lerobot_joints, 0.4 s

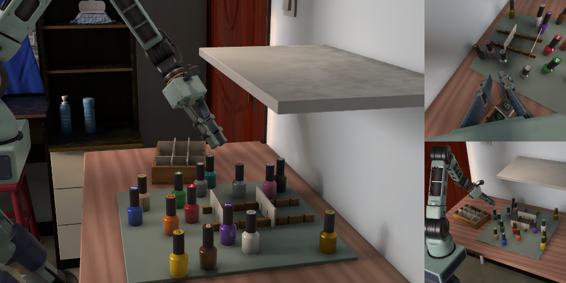R joints -16 32 5 113 -72 44 127, 577 10 130, 44 -51 -74, -76 -65 0, 21. Torso joints 320. Base. Camera 290 -1277 536, 20 93 -30, 98 -21 0
{"j1.pos": -15.6, "j2.pos": 31.9, "j3.pos": 4.9, "j4.pos": 112.6, "j5.pos": -71.7, "j6.pos": 43.8, "j7.pos": 126.8, "grip.pos": 15, "t1.pos": 319.5, "forward.pos": 0.0, "left.pos": 0.0, "turn_left.pos": 0.0}

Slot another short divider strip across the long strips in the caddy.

{"j1.pos": -9.8, "j2.pos": 37.4, "j3.pos": 2.1, "j4.pos": 101.6, "j5.pos": -62.5, "j6.pos": 48.8, "j7.pos": 122.2, "grip.pos": 15, "t1.pos": 319.5, "forward.pos": 0.0, "left.pos": 0.0, "turn_left.pos": 0.0}
